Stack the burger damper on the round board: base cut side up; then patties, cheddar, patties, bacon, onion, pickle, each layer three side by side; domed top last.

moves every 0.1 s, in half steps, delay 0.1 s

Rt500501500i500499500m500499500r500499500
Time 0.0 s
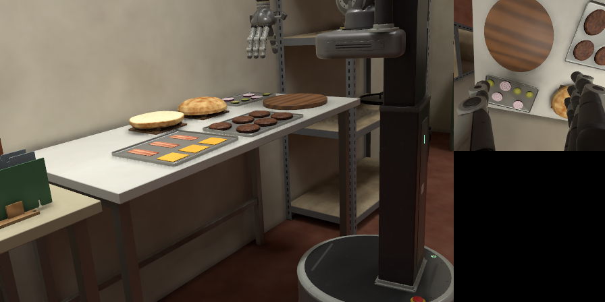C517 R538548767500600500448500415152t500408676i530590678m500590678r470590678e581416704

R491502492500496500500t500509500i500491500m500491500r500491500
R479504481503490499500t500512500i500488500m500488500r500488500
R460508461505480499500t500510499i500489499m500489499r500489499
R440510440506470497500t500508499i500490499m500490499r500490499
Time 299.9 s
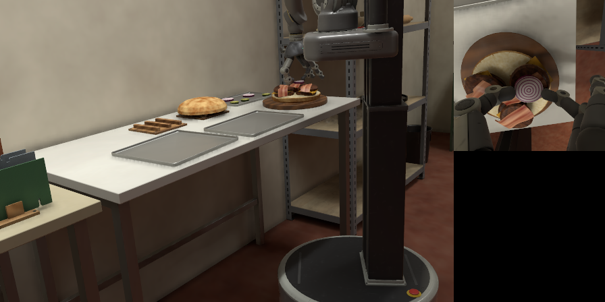C517 R572584777500600500583500555046t500463659i530618663m500532661r470618663e558433725

R500496500t500498503i500506495m500505503r500505496
Rr500504496
Rr500503497
hold
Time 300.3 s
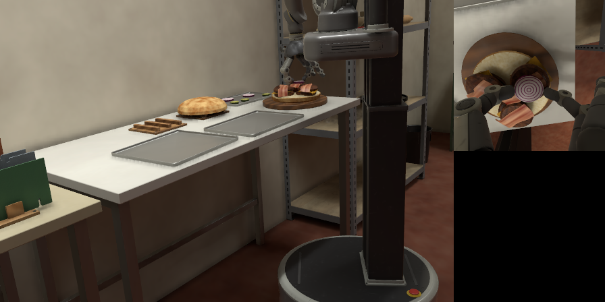C517 R572584777500600500583500555053t500461662i530624657m500537664r470623658e558432725

hold
hold
R498482499502500501500
R498462499m500501502e510474474
R498440499e508466461
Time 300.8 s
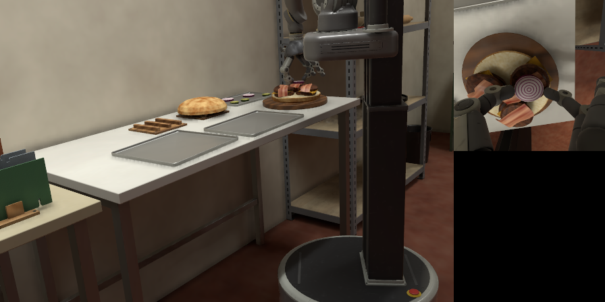C517 R572583777500600500583500555053t500461662i530625657m500537664r470624657e559431723

R497430501t500499500e505464455
R487448511498502499500t500499501
R474476525498506499500
R452500548500510500500
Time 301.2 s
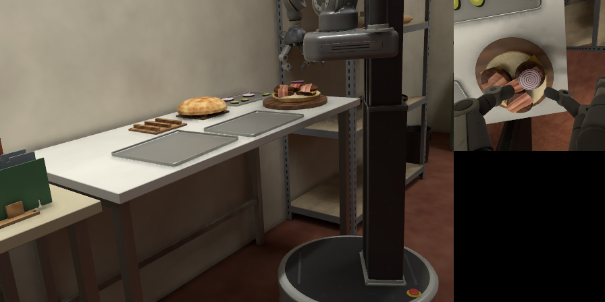C517 R571570778500600501584500555055t500460663i530625657m500538666r470624657e560425715

R432514567500512500500
R419522578500514500500
R411522583500516500500
R410522584499518502500
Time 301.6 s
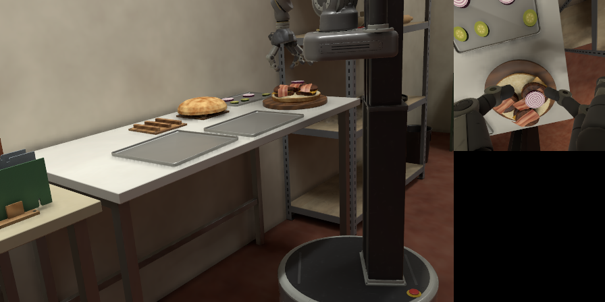C517 R558572792500600500589500546056t500460664i530625657m500538666r470624657e551433721

R409522586501518503500
R412522585502516501500
R413524584502516501500
R415532580503516502500
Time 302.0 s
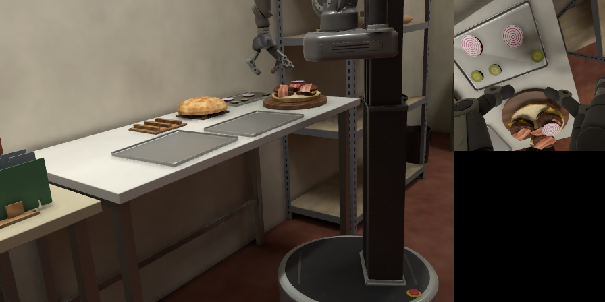C517 R538576810500600499594500534056t500460664i530625657m500538666r470624657e540451730

R424538572503514502500
R448540551502510504500
R470536531502506504500
R489520515
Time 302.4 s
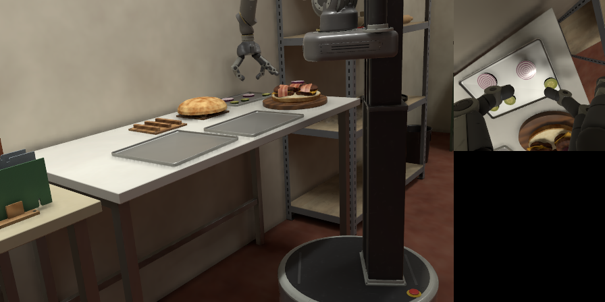C517 R521584825500600499597501524056t500460664i530625657m500538666r470624657e535471738

hold
hold
hold
R516500488500496500500
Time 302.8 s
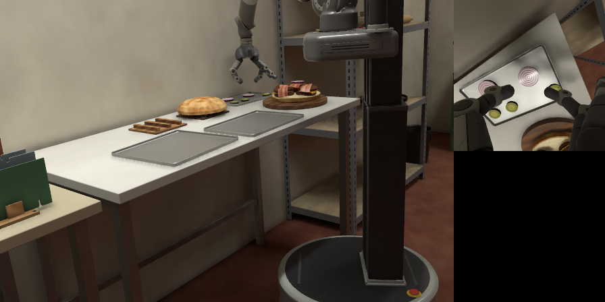C517 R520587827499600500597501523056t500460664i530625657m500538666r470624657e535474740

R530500476500490500500
R528498475500470500500
R519498483500450500500
R513500489500440500500
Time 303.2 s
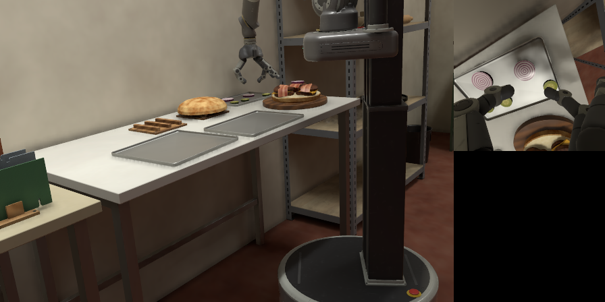C517 R524587823498600500594502534056t500460664i530625657m500538666r470624657e536468738

R509500492501436498500
R509500492499434497500
R507500492498432499500
R508500493500432500500
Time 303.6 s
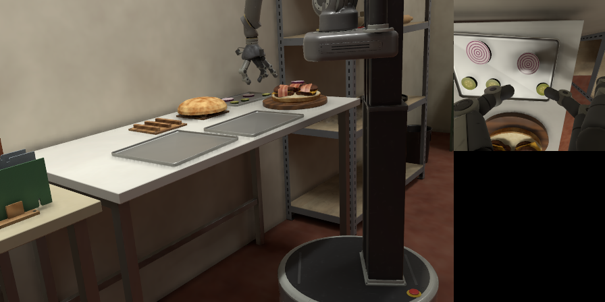C517 R527587821499600500567501574056t500460664i530625657m500538666r470624657e541464739

R508500493500434500500
R508498491500434500500
R507500492498434499500
R507500495498434499500
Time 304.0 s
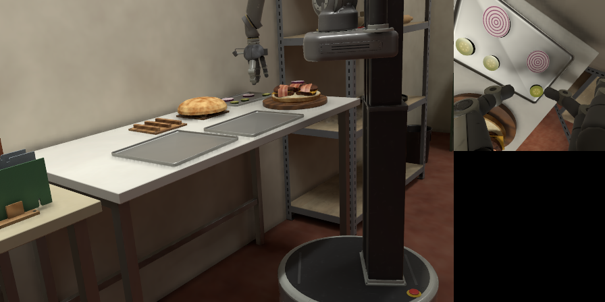C517 R528587819500600499520501598056t500460664i530625657m500538666r470624657e546461741

R505500496500434500500
R502500497500434500500
R502500497500434500500
R501500498500432500500
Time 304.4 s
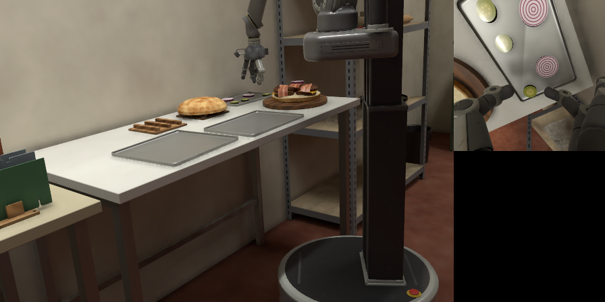C517 R529587818501600499469501595056t500460664i530625657m500538666r470624657e550459742

R501500498498432499500
R498500499498434499500
R496500502500434500500
R496500502500434500500
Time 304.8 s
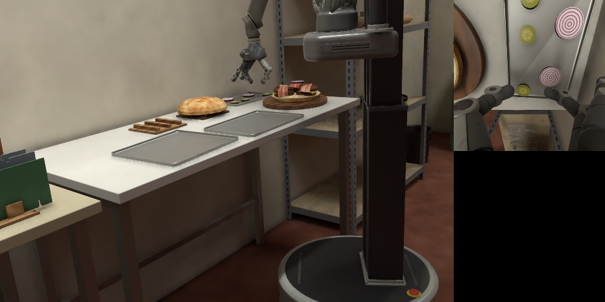C517 R530587818501600499425502567056t500460664i530625657m500538666r470624657e555459744

R496498502500434500500
R494500503500434500500
R494500506500434500500
R492500507500434500500
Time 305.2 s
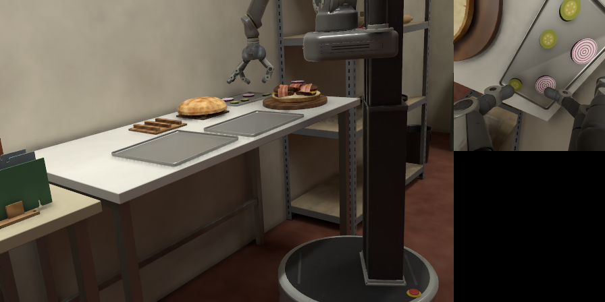C517 R528587819502600500402501521056t500460664i530625657m500538666r470624657e558459746

R492500507500432500500
R492500507500432500500
R492500507500434500500
R491500508500434500500
